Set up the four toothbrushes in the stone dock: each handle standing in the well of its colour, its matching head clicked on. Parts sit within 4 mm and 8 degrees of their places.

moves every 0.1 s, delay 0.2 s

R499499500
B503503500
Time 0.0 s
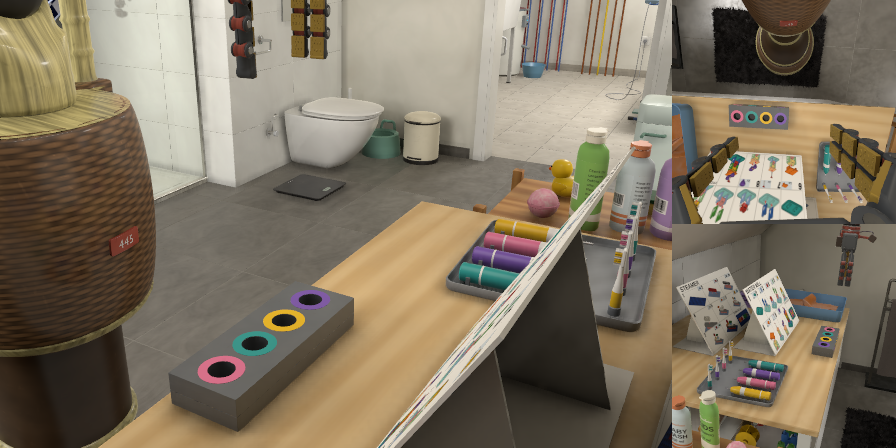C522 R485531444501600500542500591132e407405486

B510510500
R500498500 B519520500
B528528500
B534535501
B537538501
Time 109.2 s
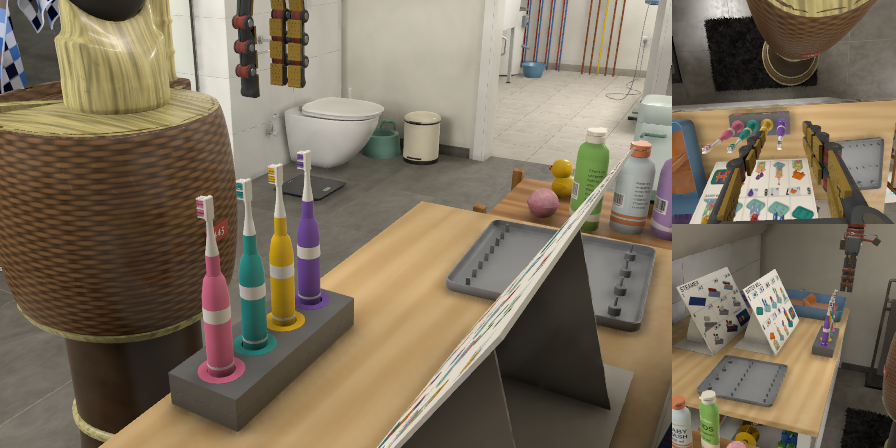C522 R481534447500600500552500585060e417412510

hold
hold
hold
hold
hold
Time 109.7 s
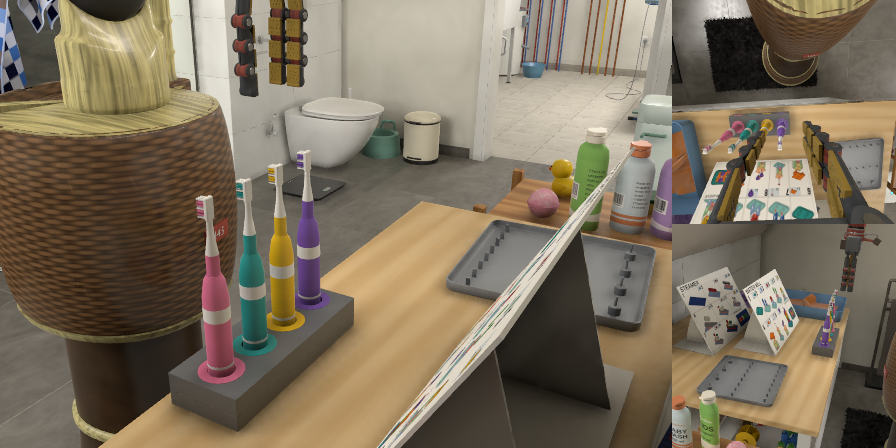C522 R481533447500600500552500585060e417412510

hold
hold
hold
hold
hold
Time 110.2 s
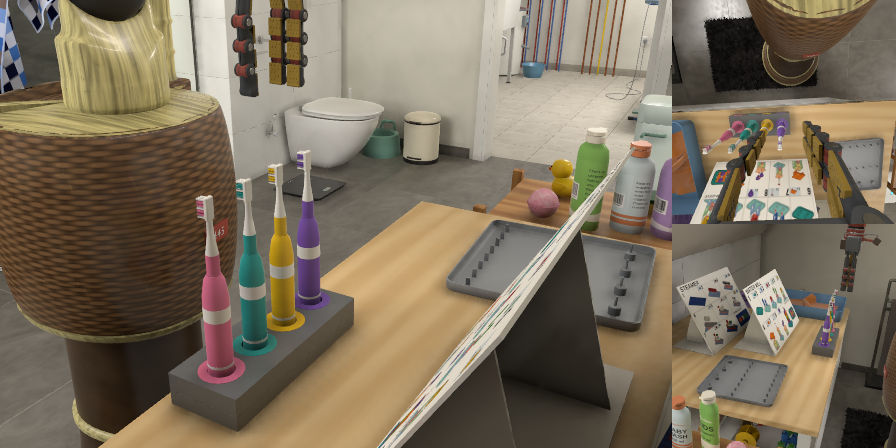C522 R481533447500600500552500585060e417412510

hold
hold
hold
hold
hold
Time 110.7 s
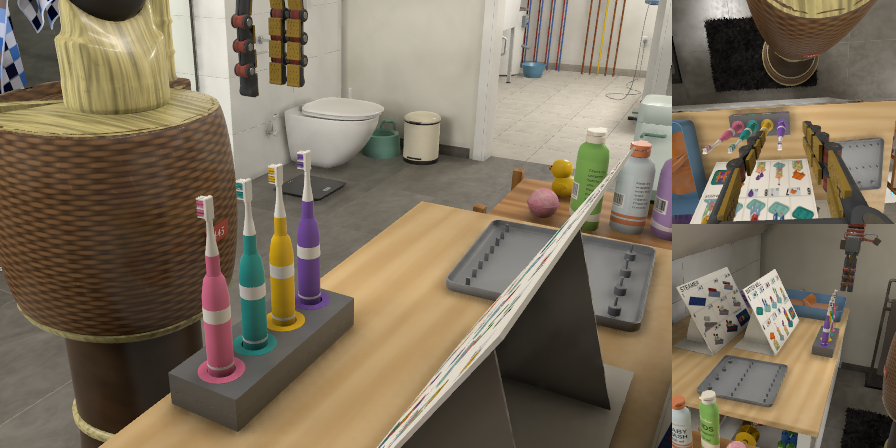C522 R481533447500600500552500585060e417412510

done
